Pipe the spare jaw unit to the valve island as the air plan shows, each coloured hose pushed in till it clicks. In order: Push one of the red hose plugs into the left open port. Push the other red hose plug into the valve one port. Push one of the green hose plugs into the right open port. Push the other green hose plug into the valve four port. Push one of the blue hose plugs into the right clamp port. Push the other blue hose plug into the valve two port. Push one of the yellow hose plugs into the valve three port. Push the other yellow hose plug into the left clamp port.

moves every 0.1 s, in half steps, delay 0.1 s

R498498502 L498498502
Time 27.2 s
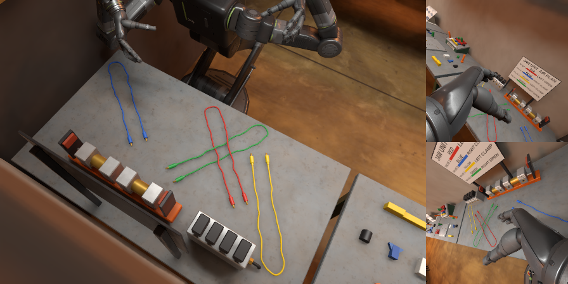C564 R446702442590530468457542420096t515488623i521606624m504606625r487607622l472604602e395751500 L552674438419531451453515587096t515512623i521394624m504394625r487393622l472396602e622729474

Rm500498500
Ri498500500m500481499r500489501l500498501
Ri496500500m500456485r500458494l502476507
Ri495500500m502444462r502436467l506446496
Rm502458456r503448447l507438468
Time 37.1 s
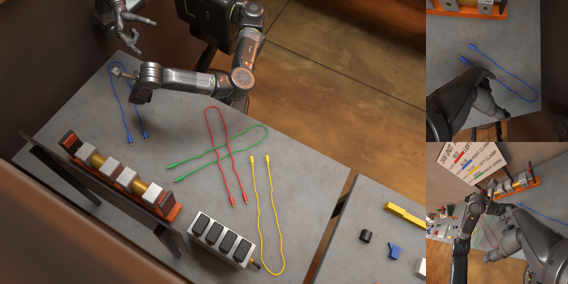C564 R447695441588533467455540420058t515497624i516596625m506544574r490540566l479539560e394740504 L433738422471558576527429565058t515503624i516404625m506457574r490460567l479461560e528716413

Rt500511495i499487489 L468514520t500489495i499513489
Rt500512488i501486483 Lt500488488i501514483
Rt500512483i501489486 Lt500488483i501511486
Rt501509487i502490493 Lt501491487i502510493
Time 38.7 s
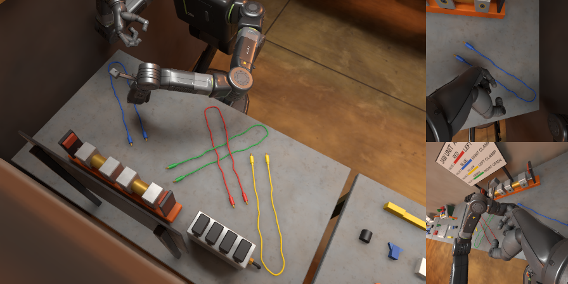C564 R447695442589533467455540420016t517523606i518566607m506543573r490540565l479539559e397742500 L429739424469552580527425560016t517476606i518433607m506457573r490460565l479461558e526719413

Rr500500501l500500501 Lt500498500i499499500m500500501r500500501l500500501 B508521508
Rt501502500m500500501 Lt500499501i499497501l500500501 B510529511
B513537515
B516543518
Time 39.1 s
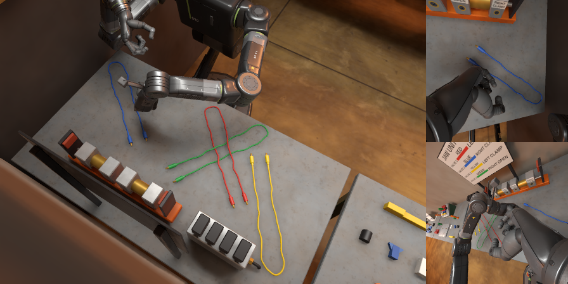C564 R458695429590533470458541419015t517526606i517568608m506543574r490540566l478539559e406742487 L440740412467552579525424561014t517474606i517432608m506457574r490460566l478461559e538719404

B518549520
B519554522
B521559524
B522563526
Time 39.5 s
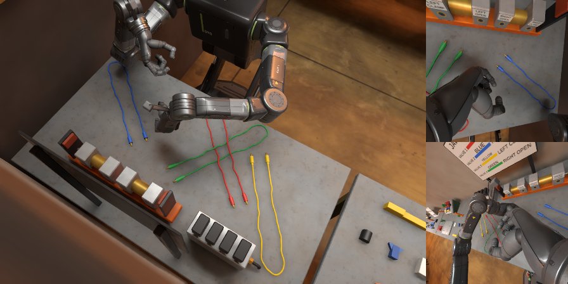C564 R479695407591533476463541416014t517526606i517568608m506543574r490540566l478539559e423742461 L462740388462552576521425562015t517474607i517432608m506457574r490460566l478461560e560719387

B523566527
B524568528
B524567528
B523567527
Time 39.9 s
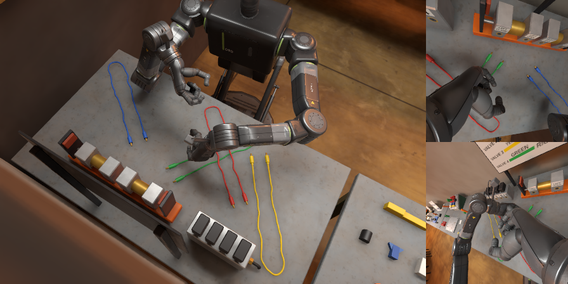C564 R508695381593533483470541414014t517526606i517568608m506543574r490540566l478539559e448742430 L493740361456552573516424564015t517474607i517432608m506457574r490460566l478461560e590719367

B523565526
B522563526
B521558524
B519554522
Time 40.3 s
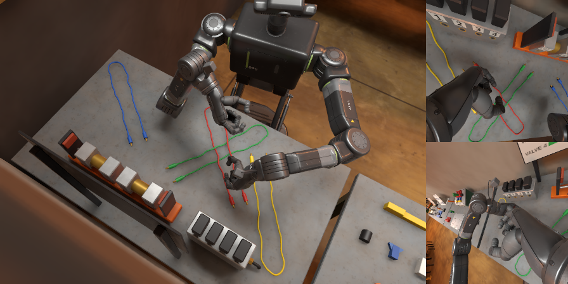C564 R537695359594533490477541412014t517526606i517568608m506543574r490540566l478539559e473742403 L524740338450552569511424565015t517474607i517432608m506457574r490460566l478461560e620719352

B517548519
B515541517
B513535514
B510528512
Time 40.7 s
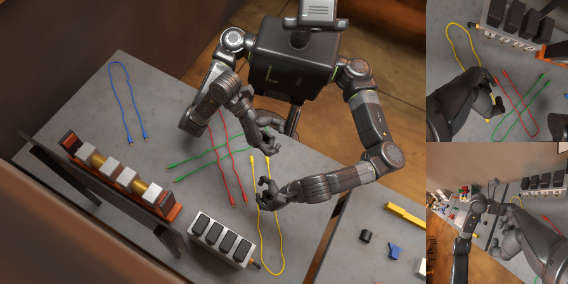C564 R558695345594533495481541410014t517526606i517568608m506543574r490540566l478539559e491742386 L546739323446552567508424565015t517474607i517432608m506457574r490460566l478461560e641718342

B507519508
B504511505
hold
hold
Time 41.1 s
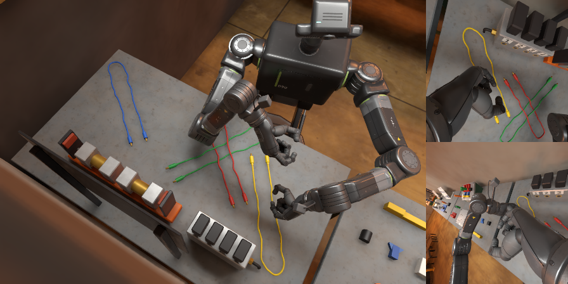C564 R565695341594533497483541410014t517526606i517568608m506543574r490540566l478539559e497742381 L553739319445552566507424565015t517474607i517432608m506457574r490460566l478461560e648718339

hold
hold
hold
L500498502
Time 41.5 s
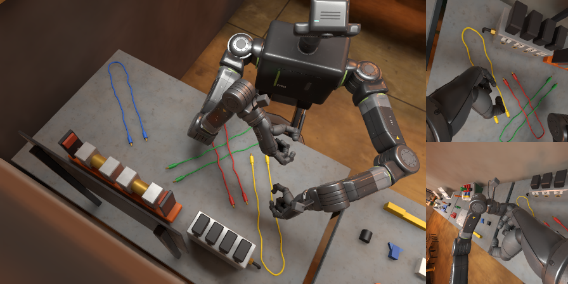C564 R564695341594533497483541410014t517526606i517568608m506543574r490540566l478539559e497742381 L552739319446552566507425565015t517474607i517432608m506457574r490460566l478461560e648719340

R500496500498502500500
R499492494494502499500
R499486486488504501500
R501482477482506502500e492492502
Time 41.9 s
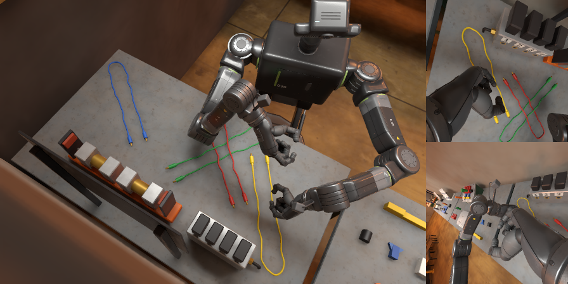C564 R564694339594533494482537409014t517526606i517568608m506543574r490540566l478539559e497741381 L552739319446552566507425565015t517474607i517432608m506457574r490460566l478461560e647719340

R502476471476510503500e490488502
R500470463470512505500e490488500
R497464460464514506500e490486500
R496458454457516510500e488484501
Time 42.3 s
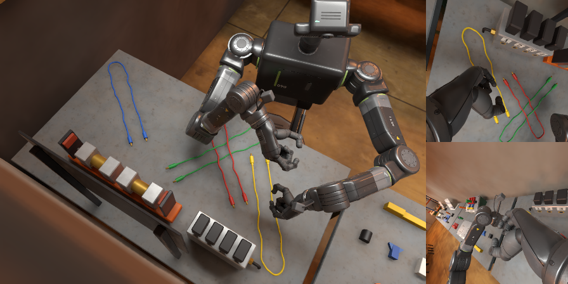C564 R564688331592534480473518405014t517526606i517568608m506543574r490540566l478539559e495739381 L552740319446552566507424565015t517474607i517432608m506457574r490460566l478461560e647719340

R493450452450518515500e486482503
R491444453445518519500e486480503
R490438457438520524500e484480504
R491434461431520530500e484480504
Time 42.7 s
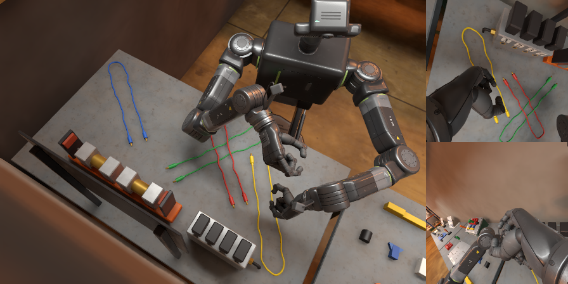C564 R562677320584534456462477410014t517526606i517568608m506543574r490540566l478539559e492734382 L552739319446552566507425565015t517474607i517432608m506457574r490460566l478461560e647718340

R495428470426520537500e484476504
R500422482422520544500e483474506
R511422495417520552500e485474506
R525426511411518561500e485474506
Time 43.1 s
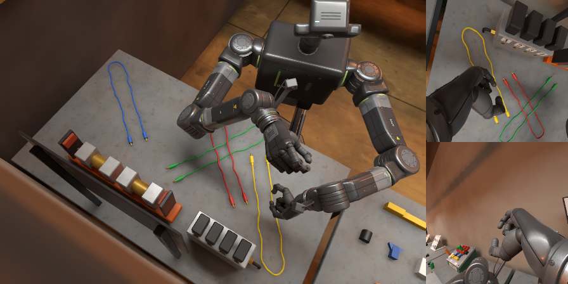C564 R561662314566526430468425442014t517526606i517568608m506543574r490540566l478539559e489728382 L552739319446552566507425565015t517474607i517432608m506457574r490460566l478461560e647718340

R541434526407518568500e487474505
R556448540406516575500e489472505
R574464555404514581500e491470504
R591486567401510586500e494470501
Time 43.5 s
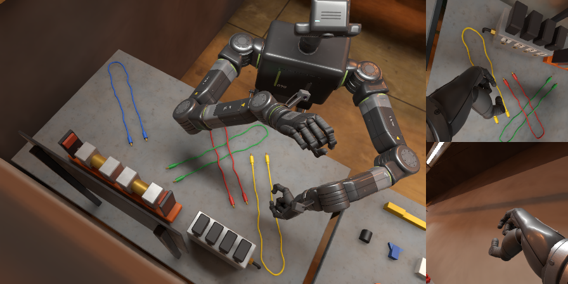C564 R571651320549503413514401505014t517526606i517568608m506543574r490540566l478539559e486721384 L552739319446552566507425565015t517474607i517432608m506457574r490460566l478461560e647718340

R601512575400508591500
R606542578399506595500
R606570576397502595500
R596598572399496597500
